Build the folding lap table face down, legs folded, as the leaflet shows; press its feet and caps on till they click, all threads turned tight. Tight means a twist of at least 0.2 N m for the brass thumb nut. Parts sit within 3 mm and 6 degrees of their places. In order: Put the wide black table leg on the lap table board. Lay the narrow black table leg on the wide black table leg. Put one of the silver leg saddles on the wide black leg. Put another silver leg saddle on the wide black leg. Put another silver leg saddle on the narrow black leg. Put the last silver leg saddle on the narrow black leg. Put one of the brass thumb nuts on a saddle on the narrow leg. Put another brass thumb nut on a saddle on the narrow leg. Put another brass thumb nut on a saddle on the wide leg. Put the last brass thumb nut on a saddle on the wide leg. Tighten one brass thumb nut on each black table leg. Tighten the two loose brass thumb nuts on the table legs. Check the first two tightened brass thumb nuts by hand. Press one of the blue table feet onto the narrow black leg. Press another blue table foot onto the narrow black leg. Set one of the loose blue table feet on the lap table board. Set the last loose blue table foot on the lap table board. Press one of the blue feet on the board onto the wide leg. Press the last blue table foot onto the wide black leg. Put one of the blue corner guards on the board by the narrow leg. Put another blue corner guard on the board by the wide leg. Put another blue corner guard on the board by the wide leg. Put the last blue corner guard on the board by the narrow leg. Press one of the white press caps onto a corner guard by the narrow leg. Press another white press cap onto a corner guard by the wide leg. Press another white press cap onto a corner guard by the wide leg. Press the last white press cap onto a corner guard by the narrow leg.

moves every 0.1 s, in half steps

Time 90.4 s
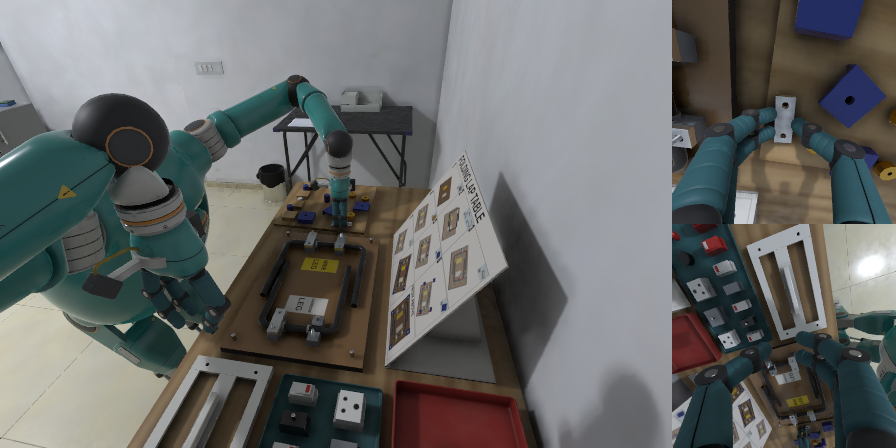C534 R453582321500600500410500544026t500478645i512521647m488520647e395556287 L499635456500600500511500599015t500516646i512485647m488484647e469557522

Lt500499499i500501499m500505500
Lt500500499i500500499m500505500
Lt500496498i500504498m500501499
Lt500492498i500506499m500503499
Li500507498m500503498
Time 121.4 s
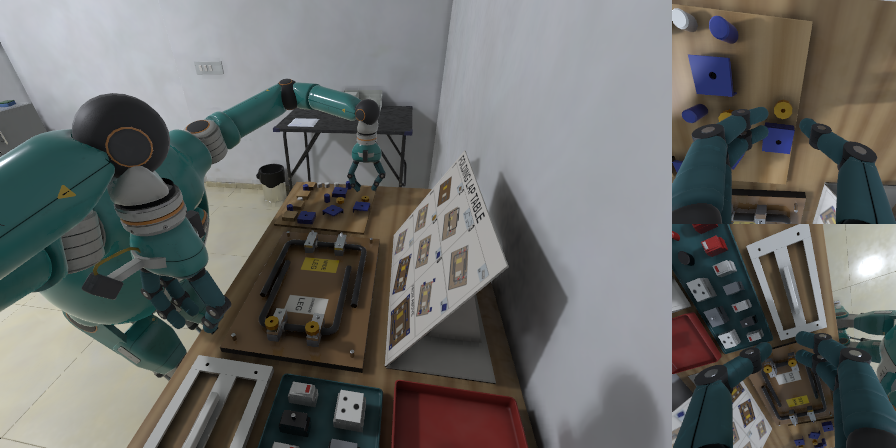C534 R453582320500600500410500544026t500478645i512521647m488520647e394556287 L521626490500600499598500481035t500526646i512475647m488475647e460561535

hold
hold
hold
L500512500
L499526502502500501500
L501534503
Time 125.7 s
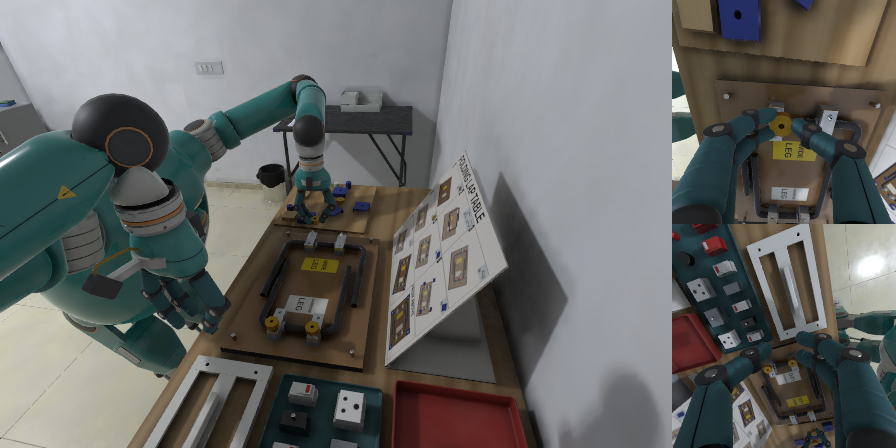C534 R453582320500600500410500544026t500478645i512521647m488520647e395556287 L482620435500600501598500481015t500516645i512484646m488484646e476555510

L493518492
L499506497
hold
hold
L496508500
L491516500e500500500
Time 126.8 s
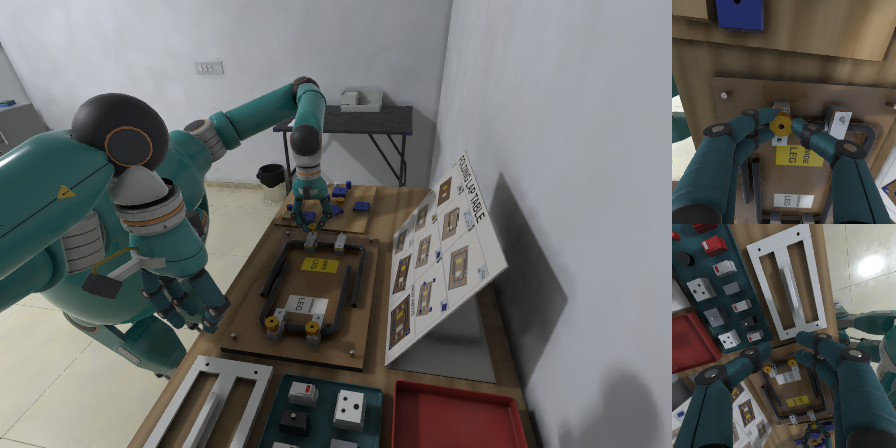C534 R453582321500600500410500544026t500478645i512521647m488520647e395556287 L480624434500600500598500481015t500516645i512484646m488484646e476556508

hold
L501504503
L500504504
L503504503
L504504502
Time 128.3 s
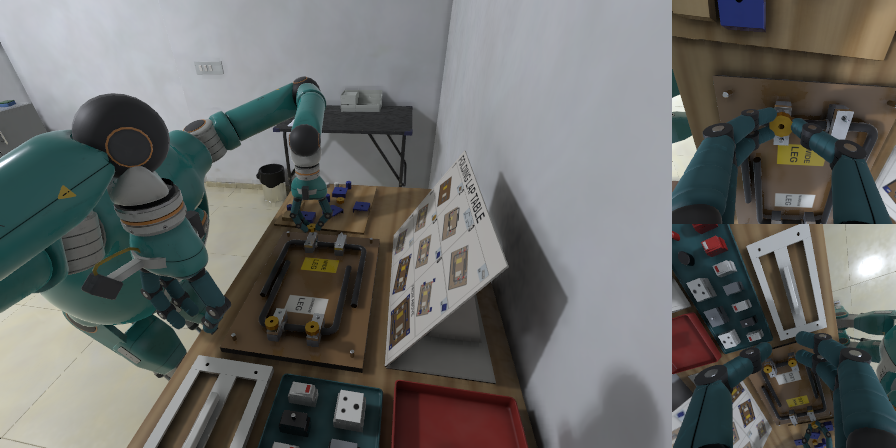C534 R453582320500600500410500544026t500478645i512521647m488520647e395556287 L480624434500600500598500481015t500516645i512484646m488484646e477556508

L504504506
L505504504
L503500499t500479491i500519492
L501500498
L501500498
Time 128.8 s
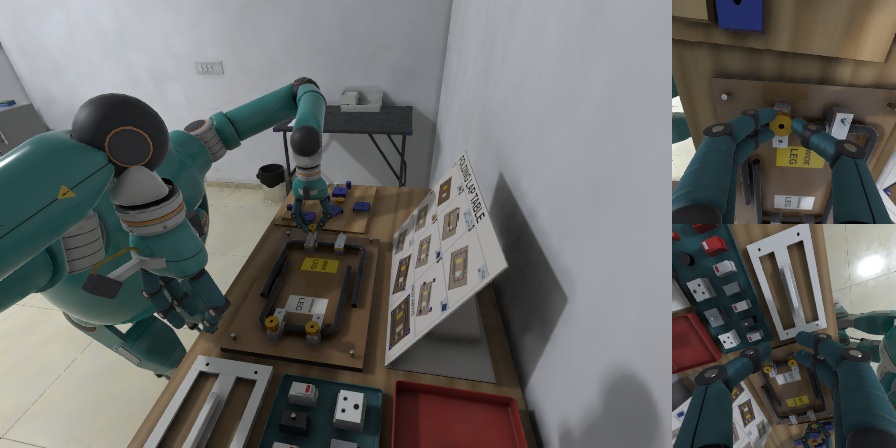C534 R453582320500600500410500544026t500478645i512521647m488520647e395556287 L480625435499600500598501481015t500516645i512484646m488484646e477556509

L501500498
hold
hold
L500506500
L500512500
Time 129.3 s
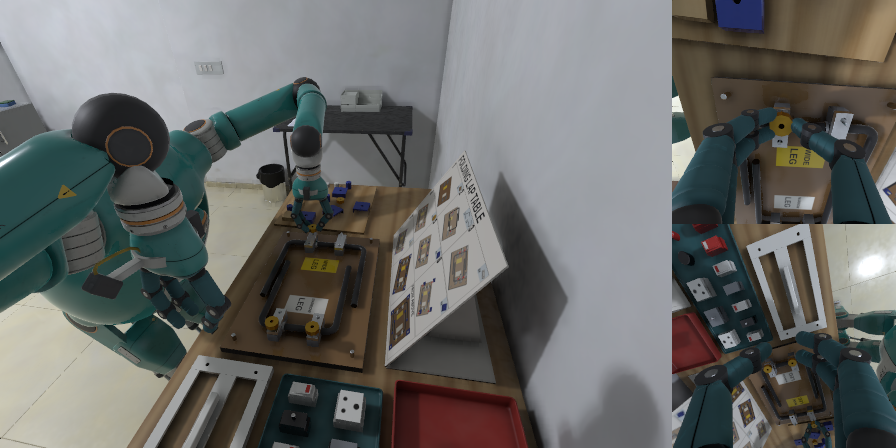C534 R453582321500600500410500544026t500478645i512521647m488520647e395556287 L480625434499600500598501481015t500516645i512484646m488484646e477556508

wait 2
L502502501
hold
Lt500484493i500514494m500514495
Lt500494498i500505499m500505499
L500500500t500501500i500499500m500499500
Lt500502500i500498500m500498500
L500500500t500503500i500497500m500497500
Lt500504500i500496500m500496500
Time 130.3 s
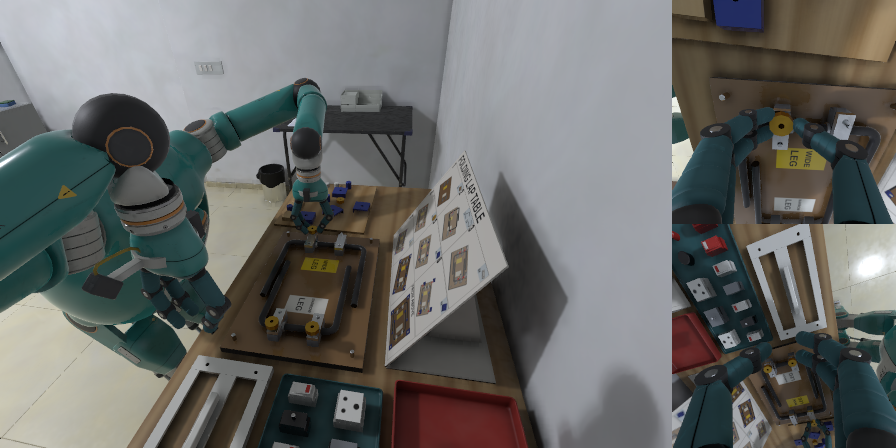C534 R453582321500600500410500544026t500478645i512521647m488520647e395556287 L480626435499600500598501481020t500518646i512481647m488481647e477557508

Lt500506500i500494500m500494500
hold
Li500498500m500498500
L502490501t500503500i500498500m500498500
L502470505500498500500
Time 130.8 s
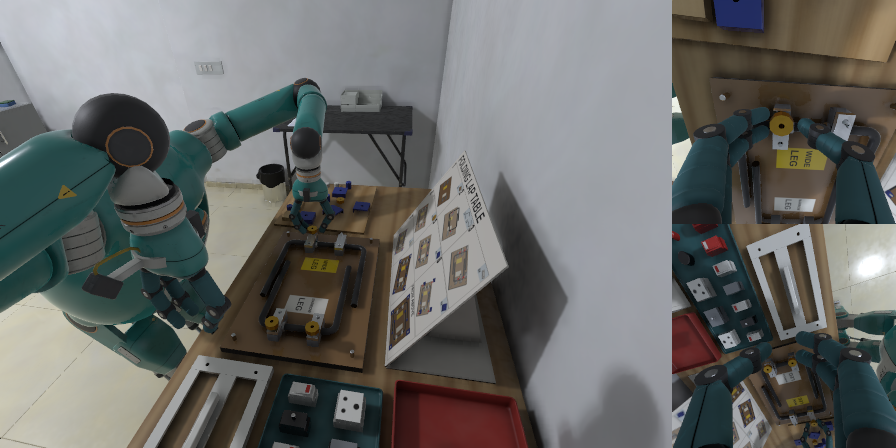C534 R453582321500600500410500544026t500478645i512521647m488520647e395556287 L480625435499600500598501481032t500524646i512476647m488476647e477557508

L507458519500490500500t500502500
L515458544500480500500i500499500
L521470565500470500500
L523486574500466500500e461494561
L525498575500466500500e460498559
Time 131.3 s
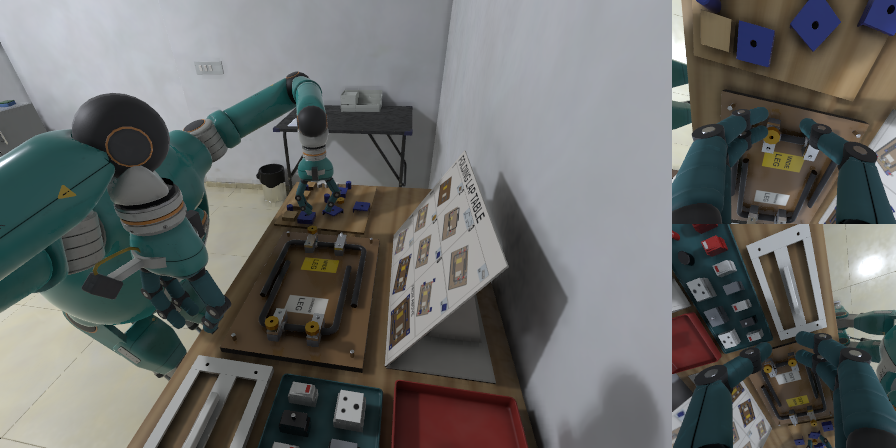C534 R453582321500600500410500544026t500478645i512521647m488520647e395556287 L484617447500600500600500501035t500526646i512475647m488474647e469554520

L527500576500464500500e459502556
L527500576502464501500
L527500576502464501500
L526500578501464498500
L526500578501464498500
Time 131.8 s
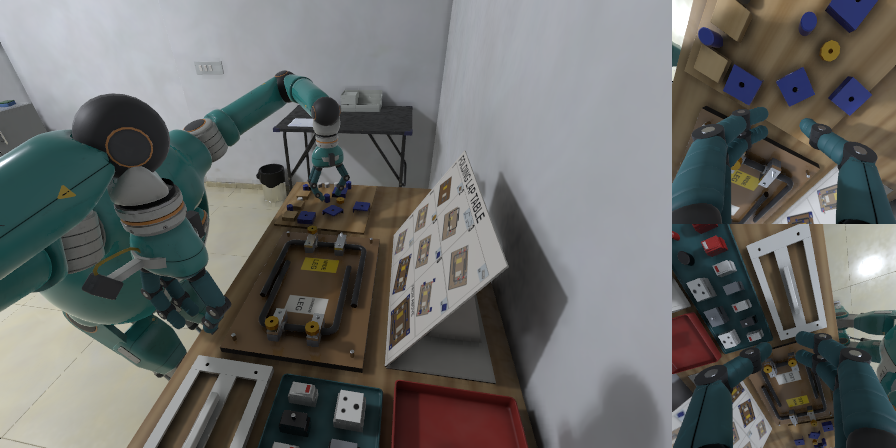C534 R453582320500600500410500544026t500478645i512521647m488520647e394556287 L492617467500600500594500534035t500526646i512475647m488474647e458555534

L525500575500464500500
L525502575500464500500
L525510571501466498500
L523528565503470499500
L518538548502478501500
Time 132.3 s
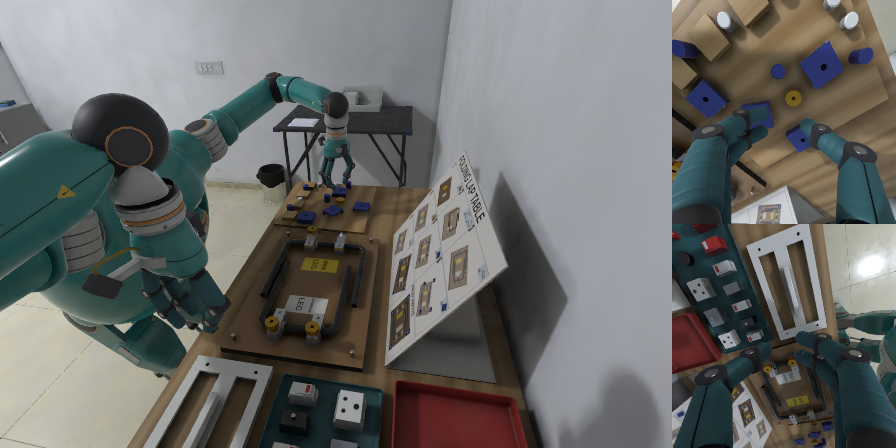C534 R453582321500600500410500544026t500478645i512521647m488520647e394556287 L499620486500600500579500562035t500526646i512475647m488474647e449558542

L508540526500488500500
L503530508
hold
hold
L499500497
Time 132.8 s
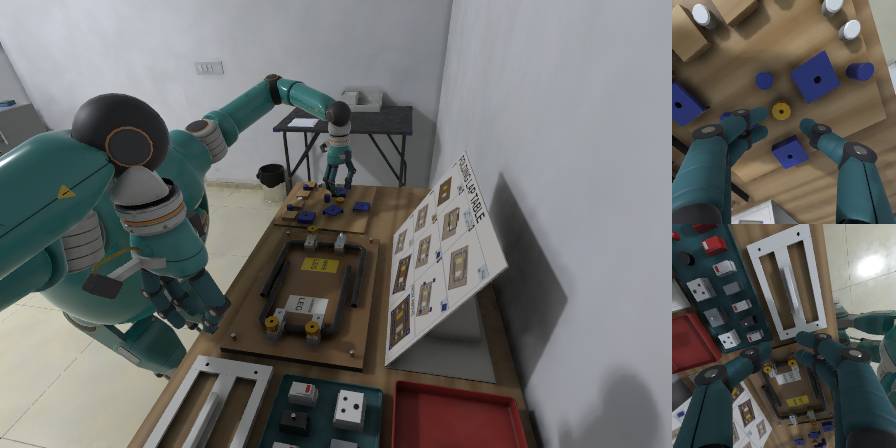C534 R453582321500600500410500544026t500478645i512521647m488520647e394556287 L500626490500600500575500566035t500526646i512475647m488474647e448559544

hold
L500506500500496500500
L498518499500486500500
L498528499502482501500
L498534499500484500500
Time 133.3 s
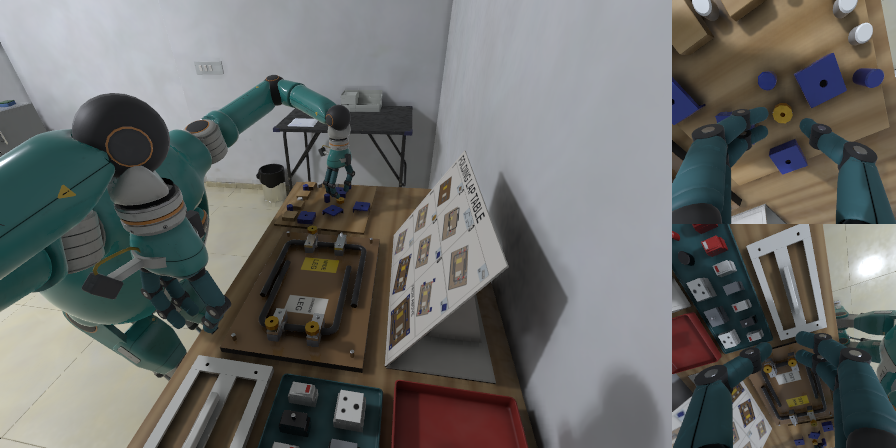C534 R453582321500600500410500544026t500478645i512521647m488520647e395556287 L500629490500600500570500572035t500526646i512475647m488474647e449560543

L500534500500490500500
L500528500500494500500
L500520500
L500510500
hold
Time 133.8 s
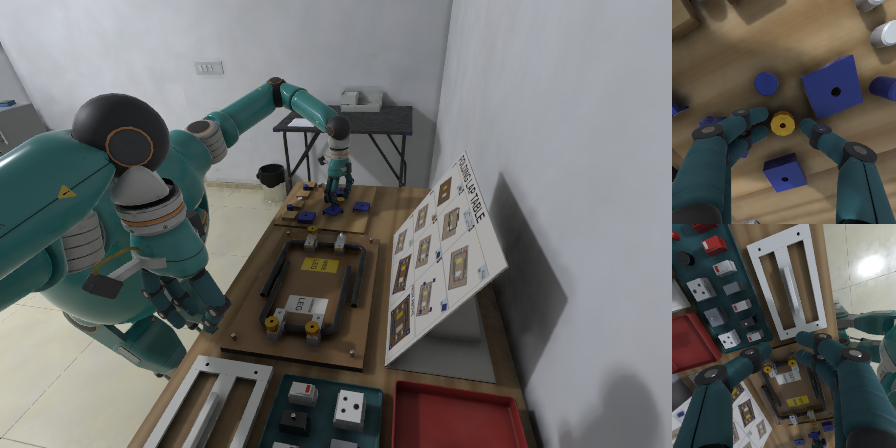C534 R453582321500600500410500544026t500478645i512521647m488520647e395556287 L500635490500600500566500575035t500526646i512475647m488474647e450561543

hold
Lt500495500i500505500m500505500
hold
Lt500495500i500505500m500505500
Lt500495500i500505500m500505500
Lt500495500i500505500m500505500
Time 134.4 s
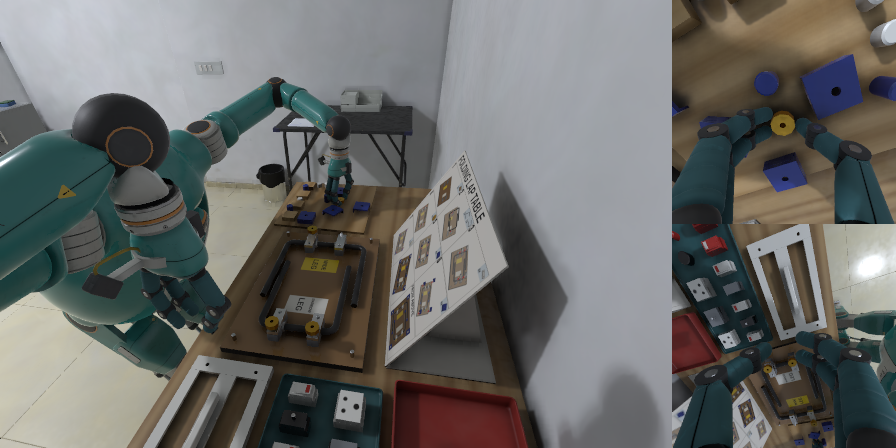C534 R453582321500600500410500544026t500478645i512521647m488520647e395556287 L500635490500600500566500575024t500521646i512480647m488480647e450561543

Lt500495500i500505500m500505500
Lt500500499i500501500m500505500
Lm500505500
Lt500491497i500507497m500505498
Lt500482494i500514495m500510496
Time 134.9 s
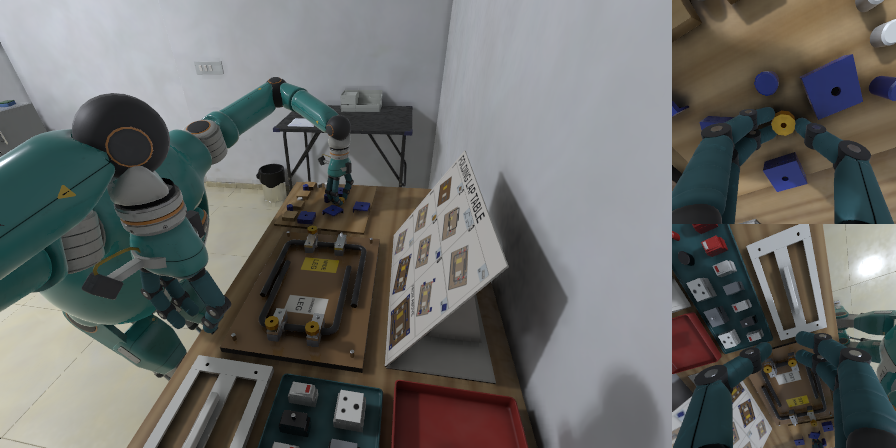C534 R453582321500600500410500544026t500478645i512521647m488520647e395556287 L500635490500600500566500575019t500520645i512482647m488485647e450561543

Lt500480493i500514495m500511495
Lt500483493
Li500514495m500512495
Lt500484493i500515495m500513495
Lt500483493
Li500516494
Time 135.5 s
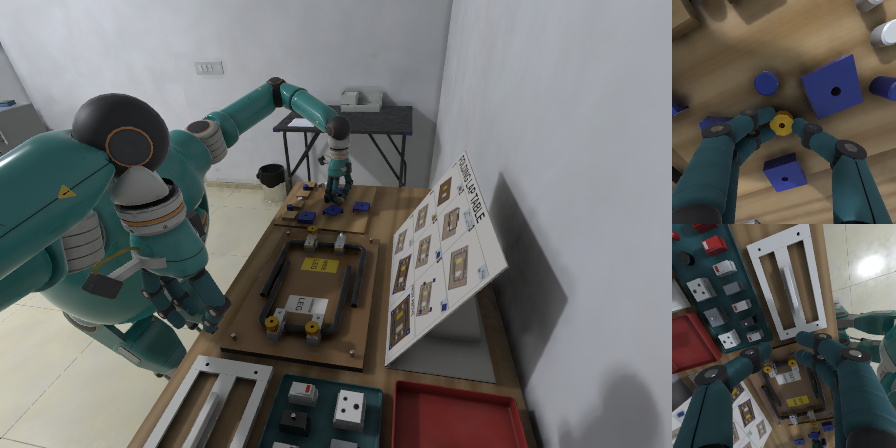C534 R453582321500600500410500544026t500478645i512521647m488520647e395556287 L500635490500600500566500575016t500516645i512483647m488485647e450561543

Lm500514494
R506506507500496500500t500497500i500503500m500504500 L500490500t500482492e499490497
R518522519500486500500 L500468500t500481492i500517494
R533540533500472500500m500503500 L499446497m500515494
R548556548500460500500 L500432491t500481491i500517493
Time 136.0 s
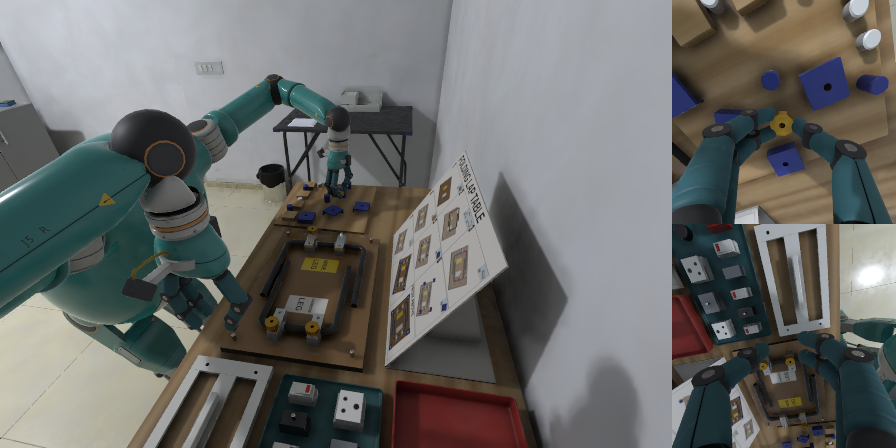C534 R458588326500600500405500531032t500475645i512524647m488524647e399557287 L499627489500600500566500575015t500516645i512483647m488485646e449559543

R557566557500454500500 L502432472t500480491
R560570561500452500500 L501446441i500518493m500516493
R560570561500450500500 L501464415t500478490m500517493
R560570561501450498500 L501482397i500519492e562486442
R558568560501452498500 L502496391e563486434
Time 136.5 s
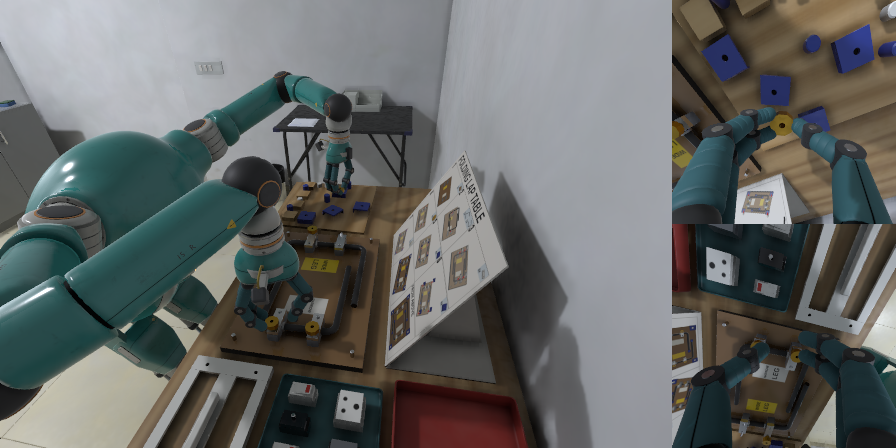C534 R475607342499600500401499485032t500475645i512524647m488524647e419566293 L500617469500600501566500575015t500516645i512483647m488485646e458556534

R556564556501454498500e566532534 L502500391e562488427
R548556548501460498500e552528530 L502500391
R534540535501472498500e536520523 L500500390
R519522520500484500500 L500502390
R507508508 L501506397
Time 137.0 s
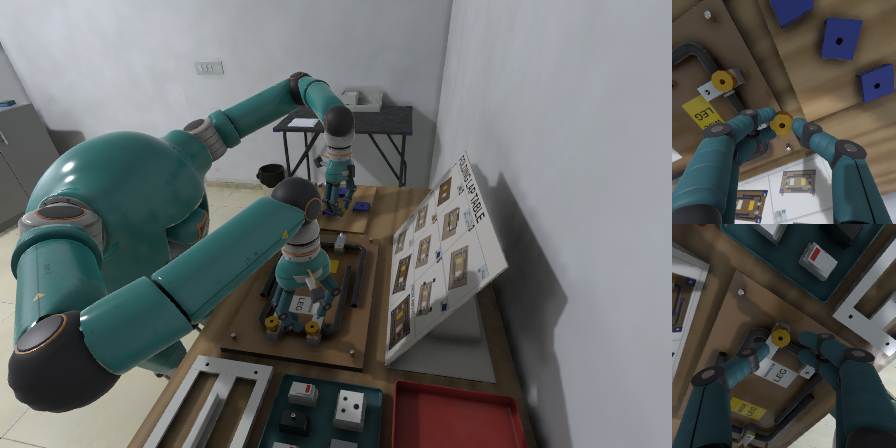C534 R484618352499600500409499459032t500475645i512524647m488524647e432573300 L500617440500600501566500575015t500516645i512483647m488485646e474553513

L501516417
R500500500501500498500 L499522449
L500522476
hold
hold
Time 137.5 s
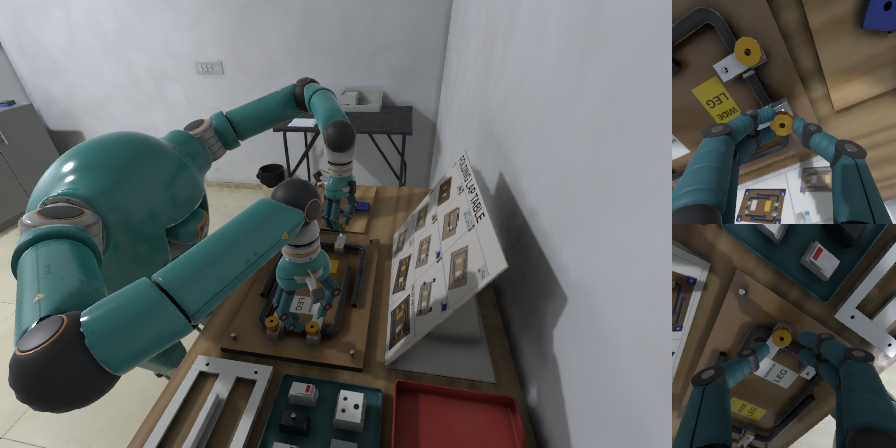C534 R484618352500600500409500459032t500475645i512524647m488524647e432573300 L500621430500600501566500575015t500516645i512483647m488485646e479555502

L499500502
hold
L500504500
L502512501
L501518503
L499518502
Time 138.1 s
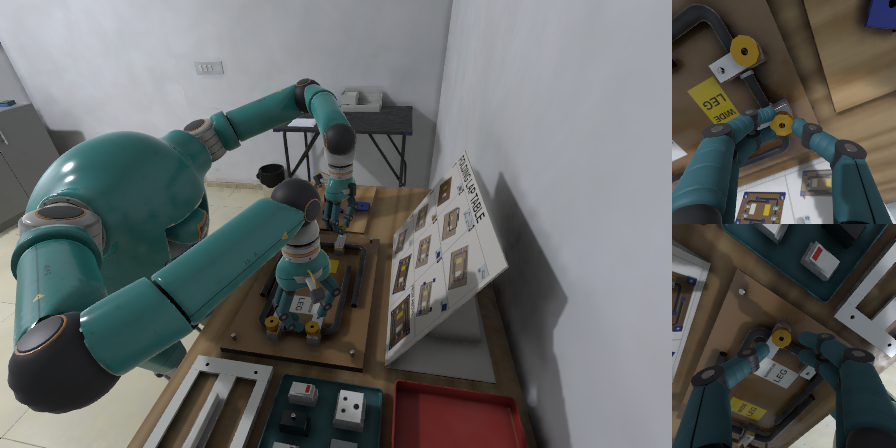C534 R484618352500600500409500459032t500475645i512524647m488524647e432573300 L500624431500600500566500575015t500516645i512483647m488485646e479556502

L500512500
hold
hold
hold
L500506500
L500510500
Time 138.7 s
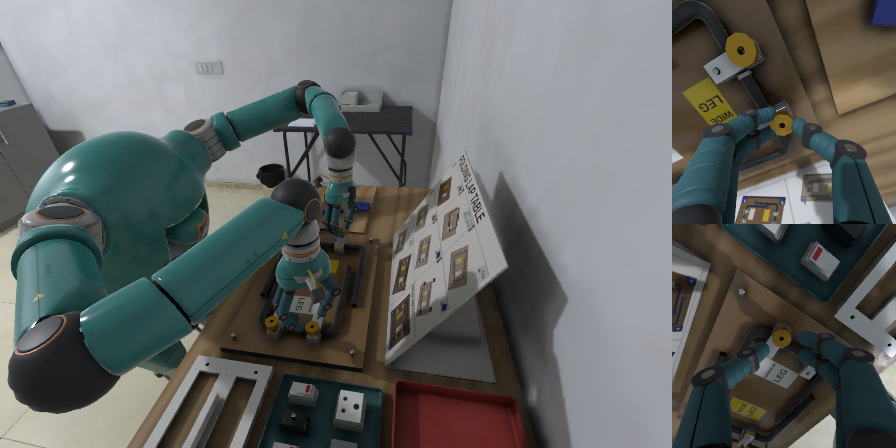C534 R484618352500600500409500459032t500475645i512524647m488524647e432573300 L500626431500600500566500575015t500516645i512483647m488485646e479557502

L498508499
hold
hold
R503508499500486500500 Lt500488496i500509497m500509497
R504516500500472500500 L500504500500494500500t500499500i500500501m500500501
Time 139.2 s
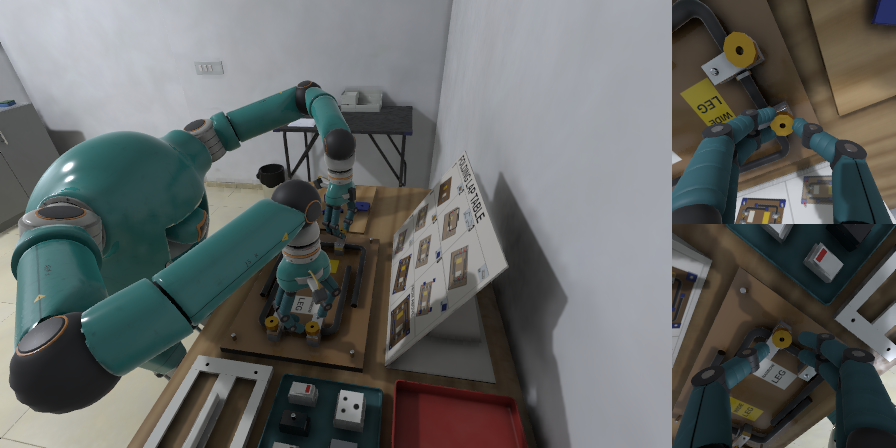C534 R485620352500600500412500453032t500475645i512524647m488524647e432573300 L499626431500600500565500576016t500517646i512483646m488485646e479558502

R504524502500470500500 L500504500500464500500t500501500i500499500m500498500
R504528502500476500500 L498504499500430500500t500502500i500497500m500497500
R503528499500484500500 L498504499500414500500t500503499i500497499m500496499e498488495
R501522498 L499502497500418500500t500505499i500494499m500493499
L499498497500448500500t500505499i500495500m500493500
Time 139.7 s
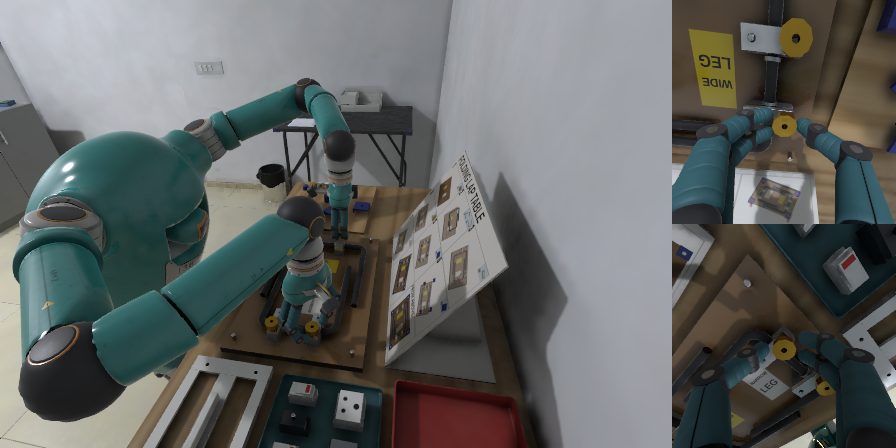C534 R485626352500600500420500440032t500475645i512524647m488524647e432577300 L499627430500600500510500600027t500523645i512478646m488479646e479556501

R500504500 L500500500500480500500t500505500m500495501
Lt500502500
L500500500
Rt500503500i500496500m500496500 Lt500496500i500504500m500504500
Rt500504500i500495500m500495500 Li500505500m500506500
Ri500495500m500495500 Lt500496500
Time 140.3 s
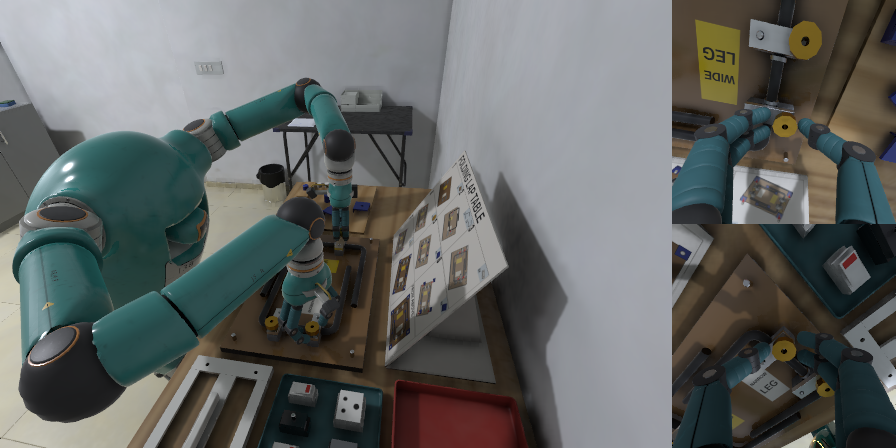C534 R485626352500600500420500440027t500477645i512521647m488521647e432577300 L499627430500600500506500600028t500523645i512479646m488478647e479556501

Rt500504501i500495500m500495500 Lt500496500i500505500m500506500
Rt500504500i500495500m500495500 Lt500496500i500505500m500506500
Rt500499500i500495500m500495500 Lt500501500i500505500m500506500
Ri500495500m500498500 L500500500t500501500i500505500m500506500
Rt500504499i500498499m500498499 Li500505500m500501499
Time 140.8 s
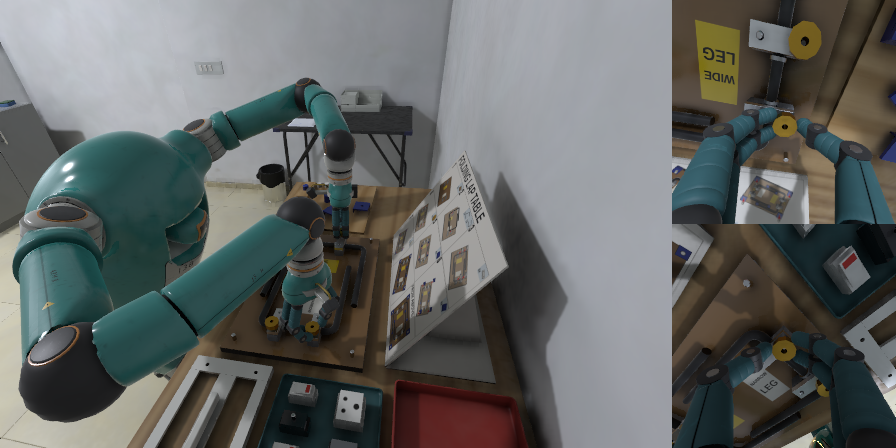C534 R485626352500600500420500440021t500478646i512516647m488516647e432577300 L499627430500600500506500600020t500522646i512485647m488485647e479556501

Rt500509498i500497499m500496499 Lt500499500i500501500m500502499
Rt500513496i500495497m500494497 Lt500494498i500502498m500504498
Rt500510497i500495498m500494498 Lt500491497i500505497m500507497
Lt500493498i500505498m500506498
R498500499500508500500 L500500500500508500500m500506498
R498500499500546500500 L500500500500546500500
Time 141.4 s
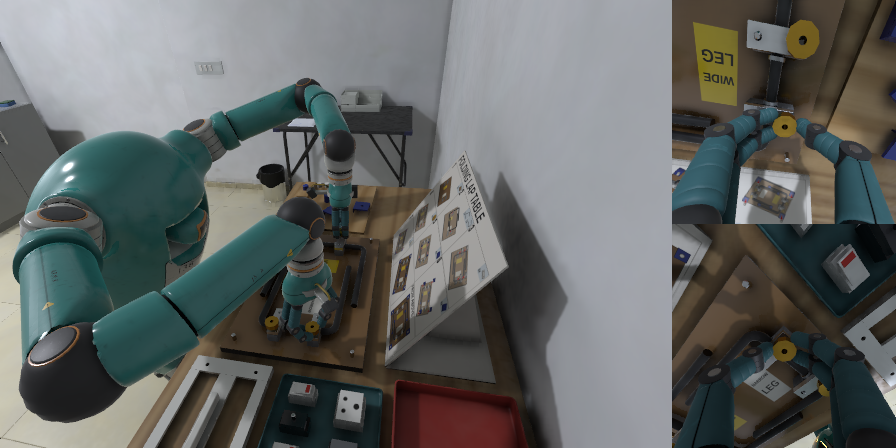C534 R485626352500600500416500445019t500480645i512515646m488516647e432577300 L499627430500600500512500599018t500520645i512485646m488486646e479556501

R500500500500588500500 L500500500500586500500
R500500500500608500500t500508497e500492500 L500500500500608500500e502506501
R500498500500612500500 L500500500500612500500
R499498502500612500500t500508497 L500500500500612500500
R499500502500612500500t500509497i500494498m500492497 L502500501500612500500t500493498i500506498m500507498
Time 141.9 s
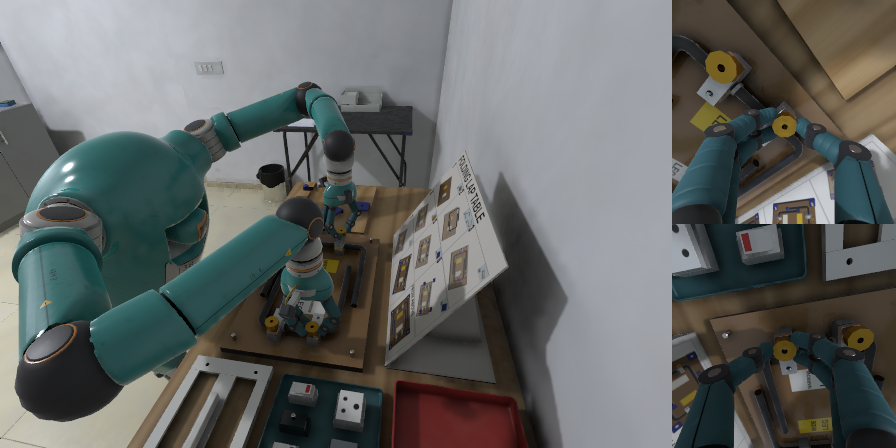C534 R485626352500600500409500540018t500481645i512515646m488517647e432576300 L499627430500600500590500544017t500520645i512485646m488486646e480558502

R500500500500612500500t500510497e498492499 L502500501500612500500t500492498i500507498
R502498501502612501500 L502500501500612500500t500492497i500508497m500508497
R502498501502612501500 L500500500500612500500
R502500501500612500500 L500500500500612500500e501502498
R502500501500612500500 L502500501499612502500
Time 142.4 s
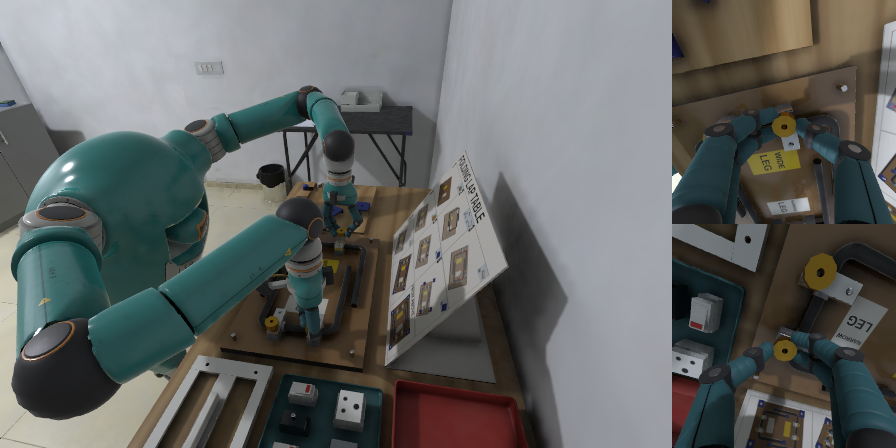C534 R485626352500600500488500599018t500481645i512516647m488517647e432575300 L499627430500600500584500445017t500520645i512486646m488486647e480561502

R502498501500612500500e498490499 L502498501499614502500t500493498i500507498m500507498
R502498501502612501500 L502500501500612500500t500492497m500508497
R503500499500612500500 L501500498500612500500
R503500499500614500500 L501500498500612500500i500507497
R503498499500614500500 L500500500499612502500
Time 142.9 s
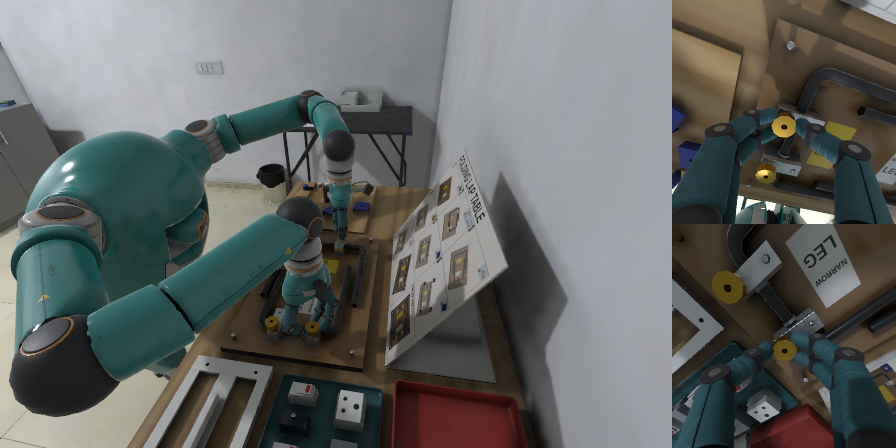C534 R485626352500600500580500561018t500481646i512515647m488516647e432574300 L499627431500600500495500400017t500520645i512486646m488486647e481564503

R503498499500614500500e498492499 L500500500499612502500e500504500
R503498499500612500500 L501500498500612500500
R503498497500612500500 L501498498500612500500
R503498497500612500500 L501498498499612502500
R502498496500612500500e498492499 L500500500499614502500e497504503
